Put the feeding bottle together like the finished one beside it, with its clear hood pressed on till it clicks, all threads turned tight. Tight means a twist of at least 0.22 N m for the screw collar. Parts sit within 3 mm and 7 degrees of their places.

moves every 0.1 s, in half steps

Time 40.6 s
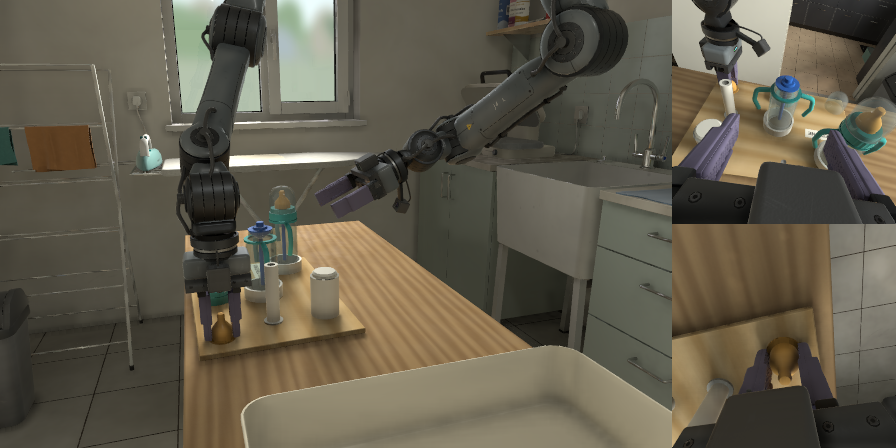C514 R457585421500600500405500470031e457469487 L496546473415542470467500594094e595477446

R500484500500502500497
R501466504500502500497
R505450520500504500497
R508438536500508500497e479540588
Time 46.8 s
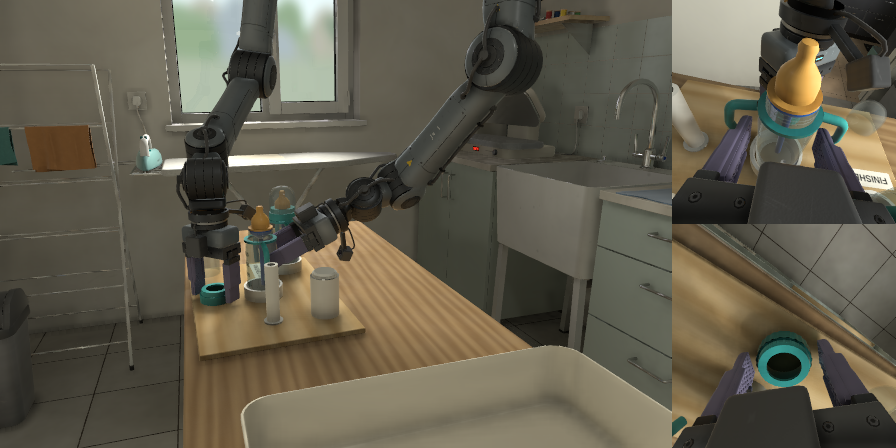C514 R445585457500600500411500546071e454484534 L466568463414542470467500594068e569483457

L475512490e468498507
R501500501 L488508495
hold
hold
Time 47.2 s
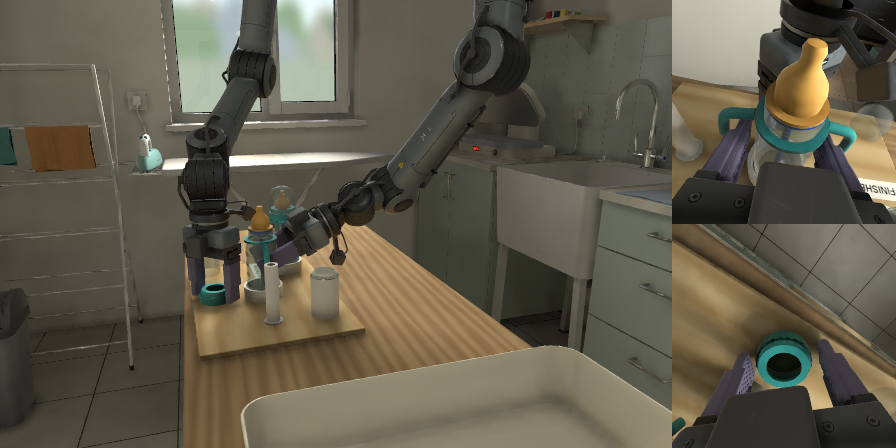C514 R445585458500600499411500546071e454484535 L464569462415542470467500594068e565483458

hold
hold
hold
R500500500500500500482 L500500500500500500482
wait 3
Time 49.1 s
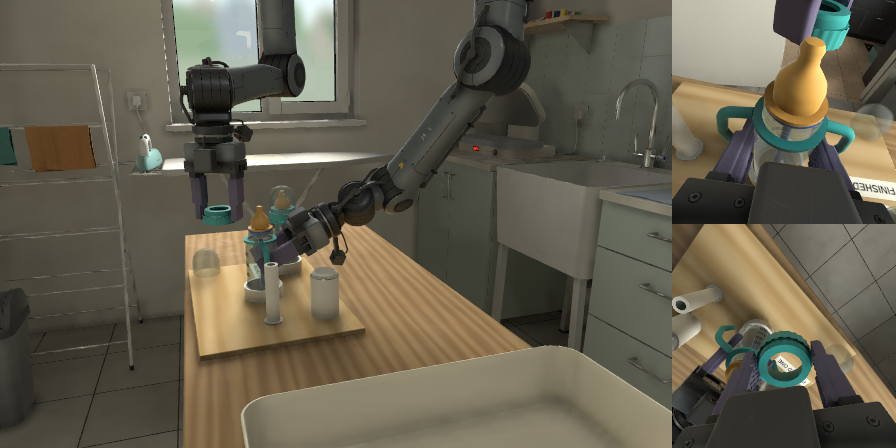C514 R451545459500600499402500520057e469484544 L464569462415542470467500594056e565483458

R561424515500466500500
R577450520501464501500
R570494518503468500500
R543544510501478499500
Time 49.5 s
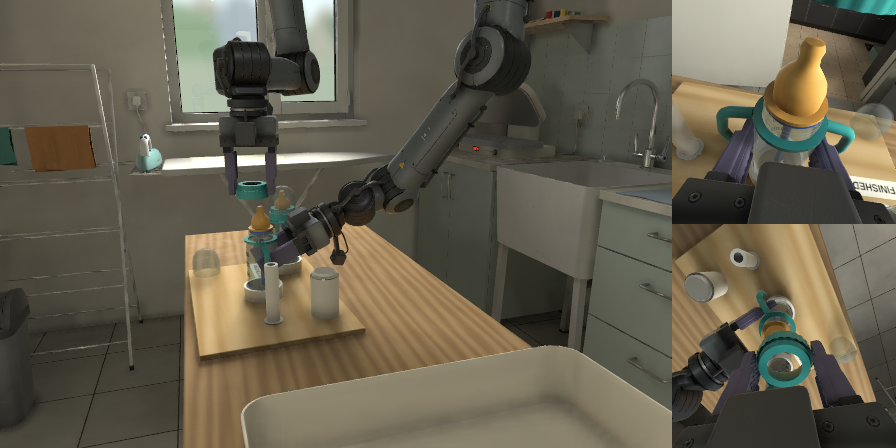C514 R465539463499600500400499496057e477483548 L464569462415542470467500594057e565483458

R520568504499486499500
R507560502
R501538501
R500516500
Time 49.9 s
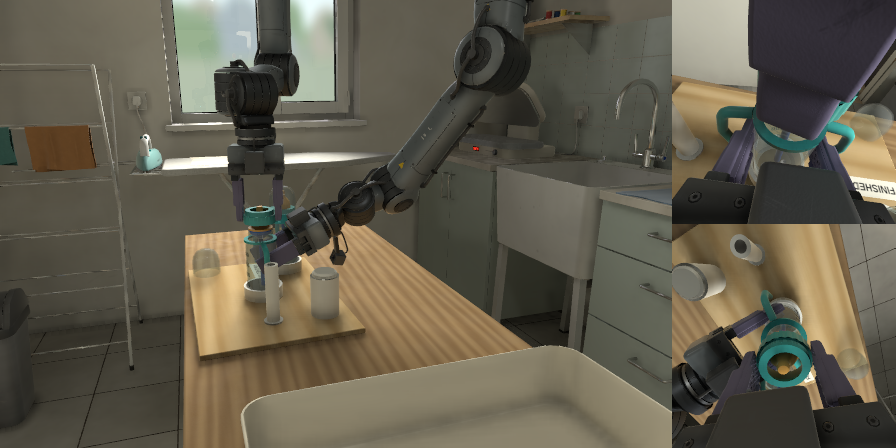C514 R466550463500600499400500492057e466484549 L464569462415542470467500594057e565483458

hold
hold
hold
R500508497
R500516497
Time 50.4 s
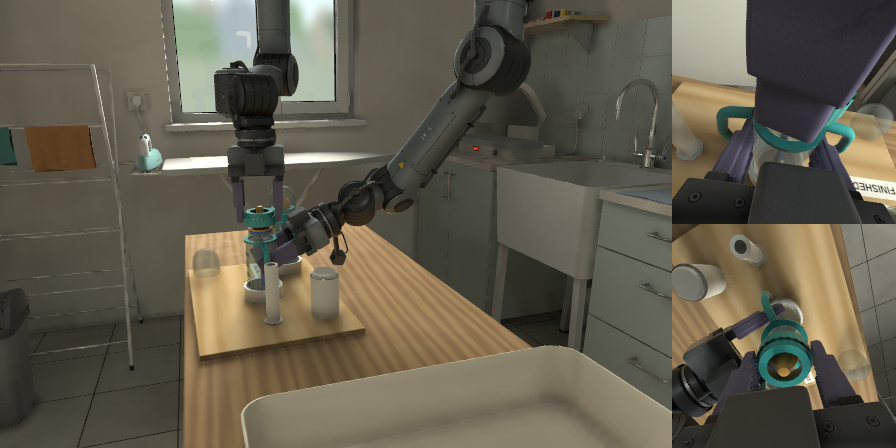C514 R467550463500600499400500492057e465484549 L464569462415542470467500594057e565483458

R499518499
R497518500
R500516500
R500514500500508500500
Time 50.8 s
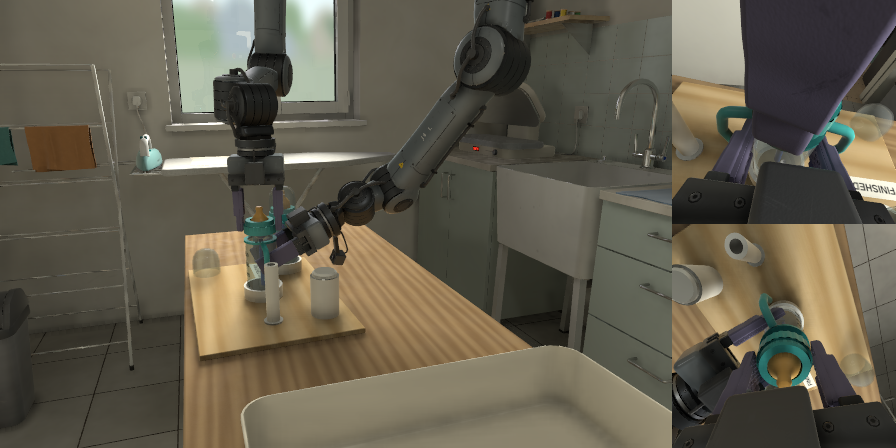C514 R467554463500600499400500492057e462483548 L464569462415543470467500594057e565483458

R500510500501544501500
R500504500500582500500
R500502500500600500500
R499502501500602500500
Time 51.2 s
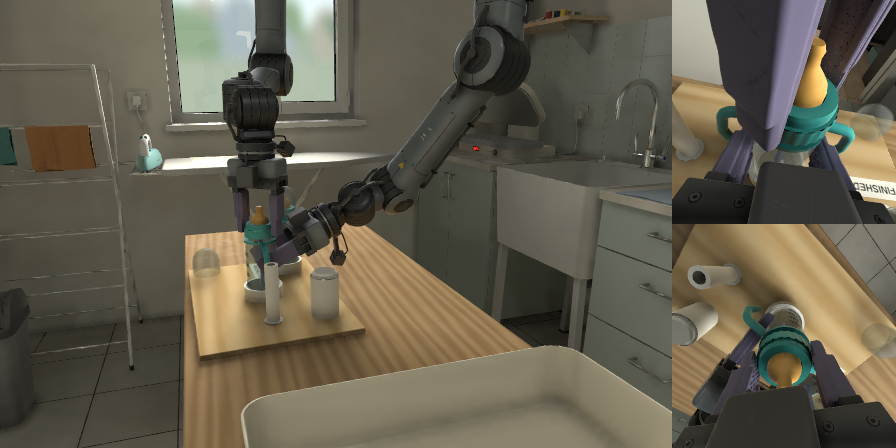C514 R467555463500600500409500542057e463483550 L464569462415542470467500594057e565483458

R500502500500604500500
R500502500500604500500
R500502500500604500500
R500502500499604499500
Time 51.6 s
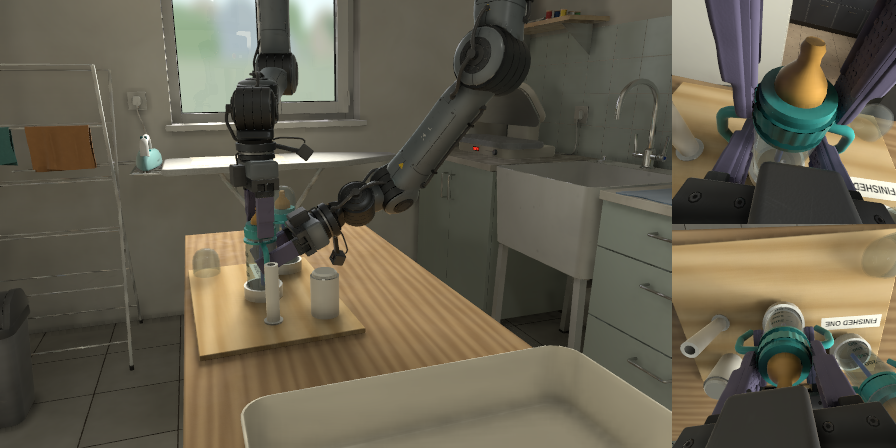C514 R467555463499600500465500594057e466483552 L464569462414542470467500594057e565483458

R500502500499604499500
R500502500500604500500
R500502500500604500500
R500502500500604500500e512502495
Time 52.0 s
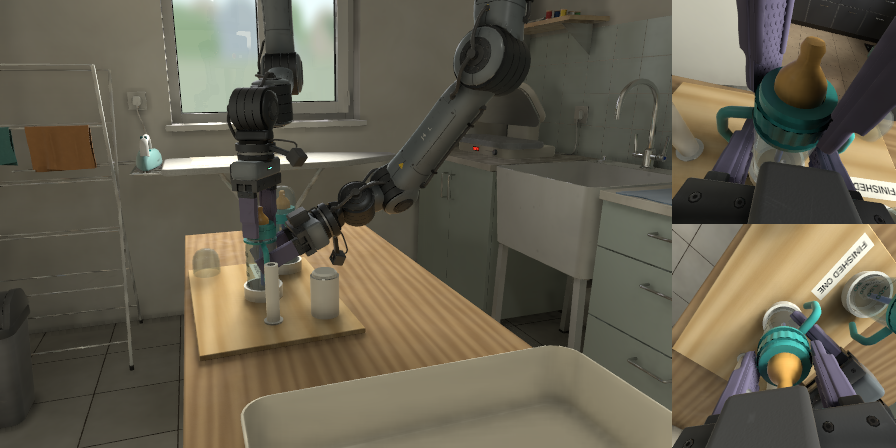C514 R466555463500600500541500591057e469483551 L464569462415542470467500594057e565483458

R500502500500604500500
R500502500499602501500
R500502500499602501500
R500502500500604500500
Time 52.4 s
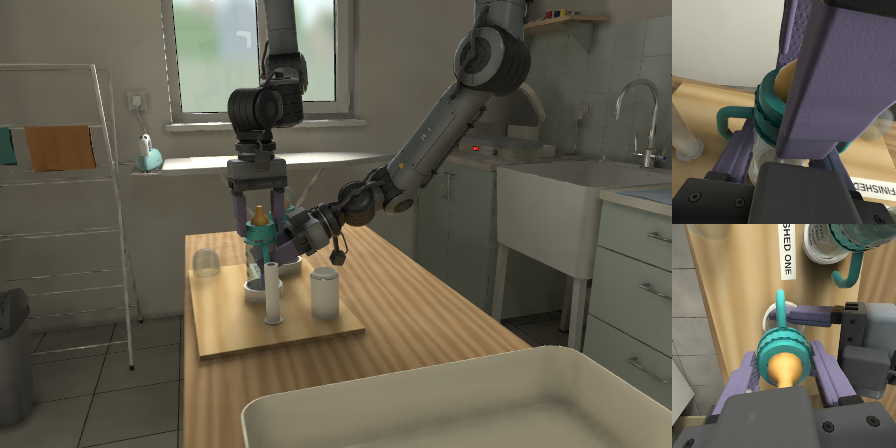C514 R467556463500600500593500536057e472484548 L464569462414542470467500594057e565483458

R500502500500604500500
R501502499500604500500
R501502499500604500500
R501502499500602500500e543494470
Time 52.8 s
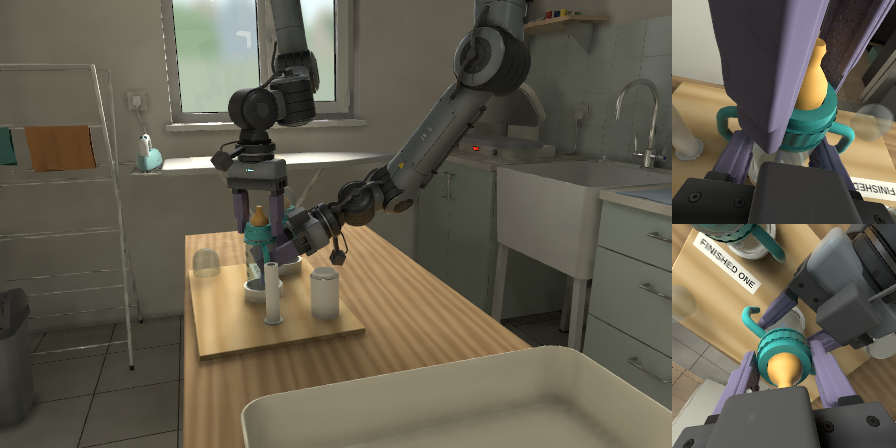C514 R467556463500600500591500460057e479484542 L464569462414542470467500594057e565483458

R500502500500602500500
R500502500500596500500e542492475
R500502500500560500500
R500502500500520500500
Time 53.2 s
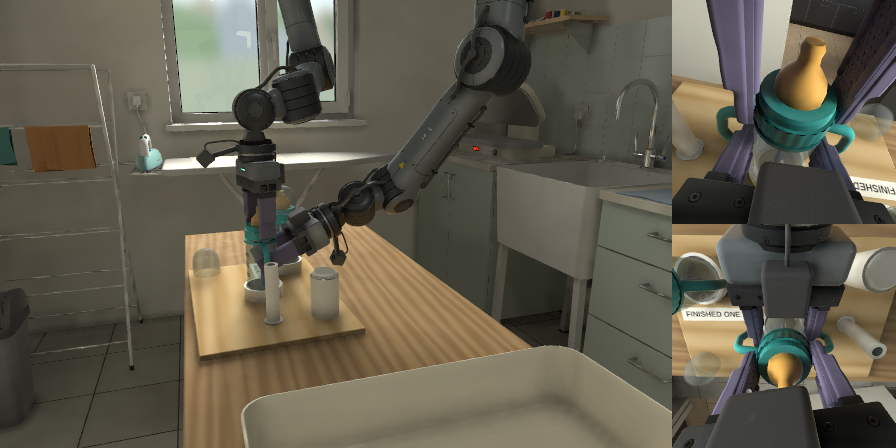C514 R467556463501600500549500413057e488482538 L464569462415542470467500594057e565483458

hold
hold
R500502500500498500514
hold
hold
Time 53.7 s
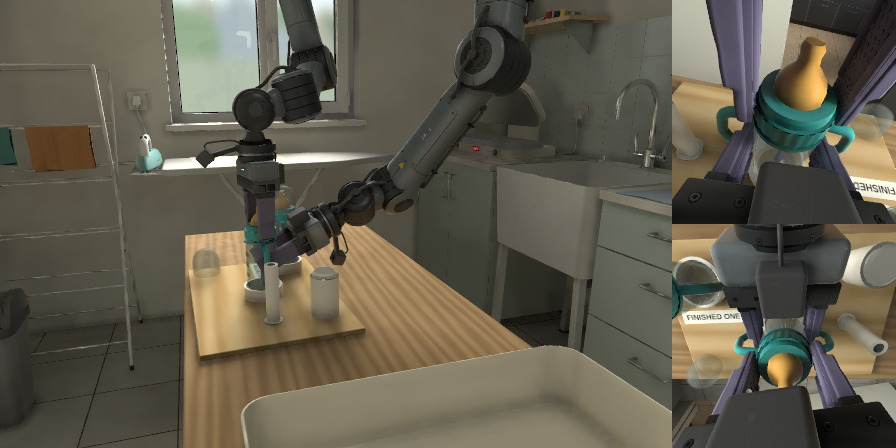C514 R467556463500600500548500412058e488482538 L464569462415542470467500594057e565483458

hold
hold
hold
R500490500
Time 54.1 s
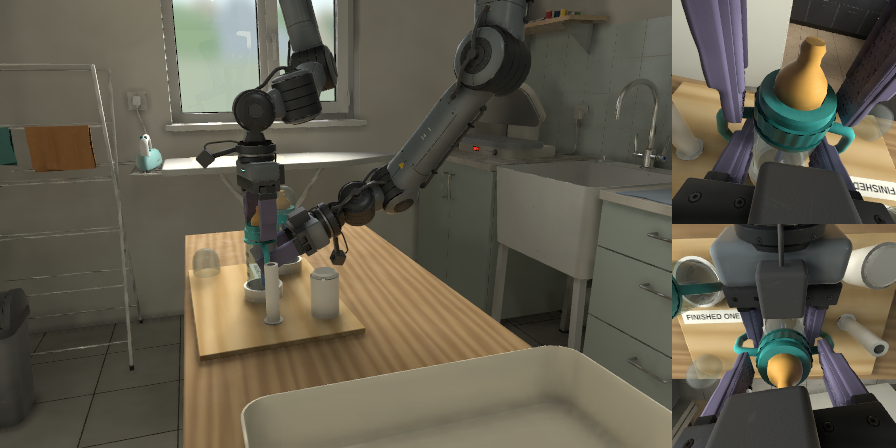C514 R467556463500600500548500412071e488482538 L464569462415542470467500594057e565483458

R499472499e450510501
R497458497500496500500e406516500
R496456498500492500500e372514504
R491458505500482500500e361504506
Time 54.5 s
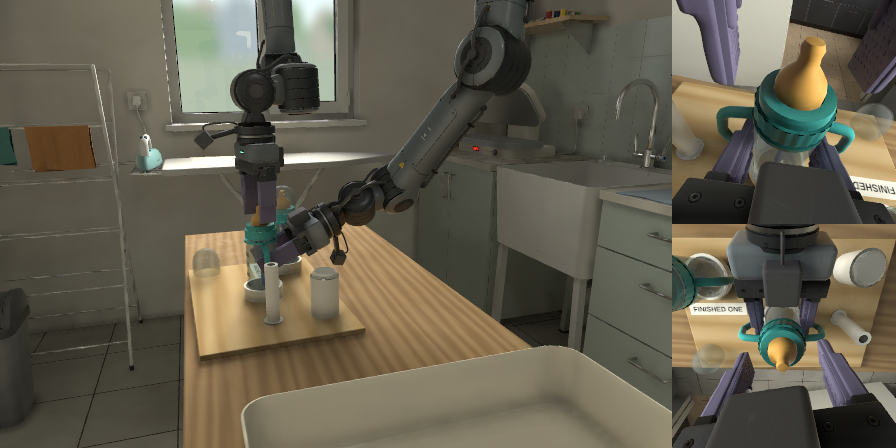C514 R466547462500600499552500415071e470485538 L464569462415542470467500594057e565483458

R482458516500472500500
R477458523501464499500
R473462527501462499500e433486533
R469468528501464499500e468488548
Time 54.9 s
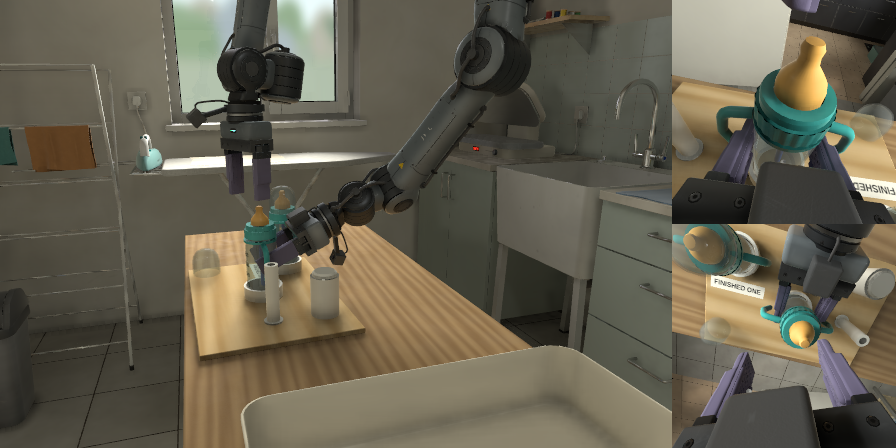C514 R461539467500600500573500431071e448482543 L464569462415542470467500594057e565483458

R466474531501464499500e486490550
R461484532500462500500
R458494534500462500500
R460504533500464500500
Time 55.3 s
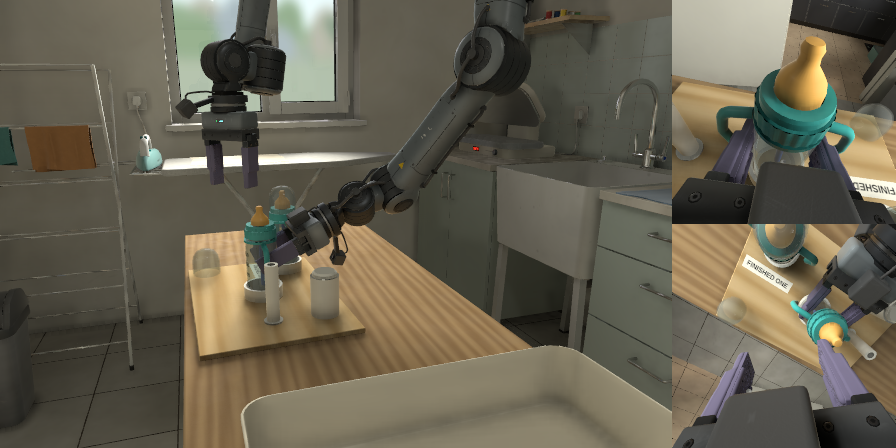C514 R452536475500600500589500455071e447480553 L464569462415542470467500594057e565483458

R461514532500464500500e550500541
R463522530500464500500e573502537
R466528531500464500500
R469532528499462501500
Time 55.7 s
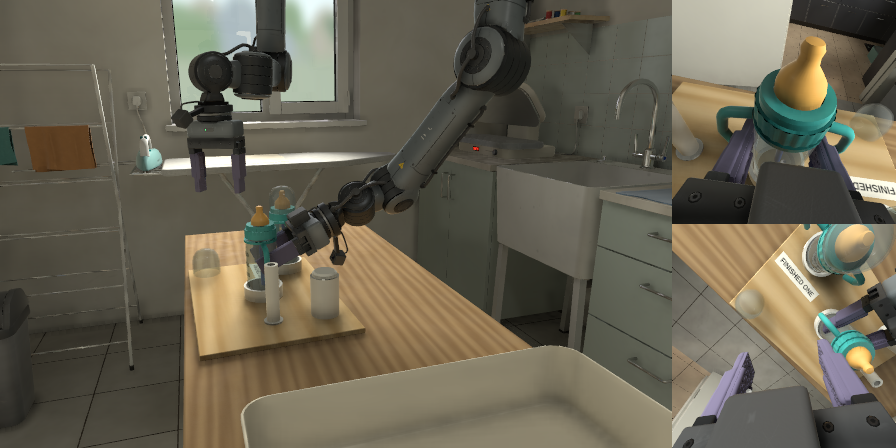C514 R444541481501600500598499481071e461481561 L464569462415542470467500594057e565483458

R469538525499462501500
R472540522501464501500
R473542521501464501500
R475542520499462501500
